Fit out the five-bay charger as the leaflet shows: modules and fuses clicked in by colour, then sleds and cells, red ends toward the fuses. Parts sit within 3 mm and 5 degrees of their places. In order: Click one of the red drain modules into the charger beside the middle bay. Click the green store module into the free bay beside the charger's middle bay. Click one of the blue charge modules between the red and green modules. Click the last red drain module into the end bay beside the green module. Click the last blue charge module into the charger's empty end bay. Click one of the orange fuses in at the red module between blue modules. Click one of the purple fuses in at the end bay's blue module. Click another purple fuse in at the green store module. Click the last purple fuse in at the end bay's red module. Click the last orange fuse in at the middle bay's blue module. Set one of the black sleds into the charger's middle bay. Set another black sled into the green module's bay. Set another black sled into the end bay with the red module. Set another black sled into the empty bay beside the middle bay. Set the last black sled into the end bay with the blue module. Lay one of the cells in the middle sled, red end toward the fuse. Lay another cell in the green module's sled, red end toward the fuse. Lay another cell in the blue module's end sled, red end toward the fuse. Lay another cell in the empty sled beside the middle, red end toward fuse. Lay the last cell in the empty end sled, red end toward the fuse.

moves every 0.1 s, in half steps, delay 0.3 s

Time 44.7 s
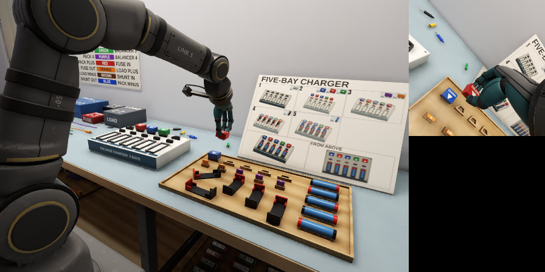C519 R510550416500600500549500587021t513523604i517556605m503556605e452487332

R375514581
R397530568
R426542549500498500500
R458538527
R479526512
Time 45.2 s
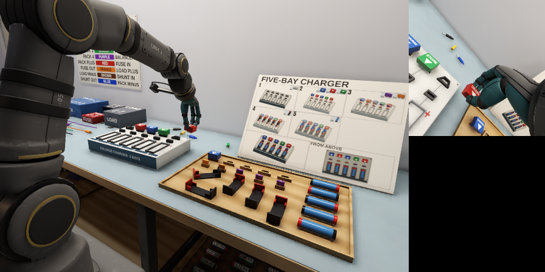C519 R485551432500600500547500588021t513523604i517556605m503556605e447488337

hold
hold
hold
hold
hold
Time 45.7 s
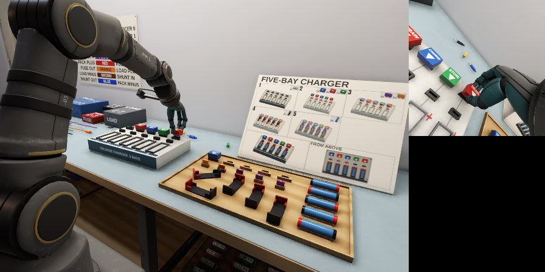C519 R477556437500600500546500589021t513523604i517556605m503556605e447489340

hold
hold
R504498498
hold
Rt500518495i501488497m500493498
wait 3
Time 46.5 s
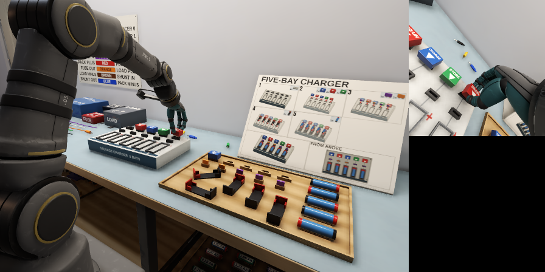C519 R477556437500600500546500589021t513523604i517556605m503556605e447489340

R501496502498502492500
R498494501495504485500
R495492503492506479500
R493494503491506478500
R496498502494506483500
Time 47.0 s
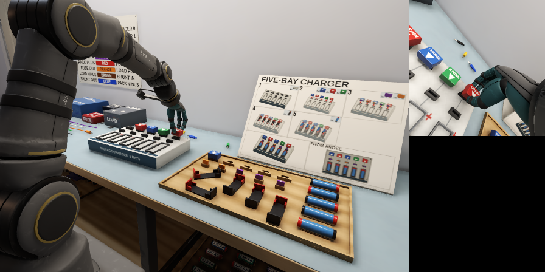C519 R478556437503600499547499588021t511522604i518555605m503556605e446489340

R498504501
R500506500t502519494i499490497
R502510499499500498500
R500512500
R502514499
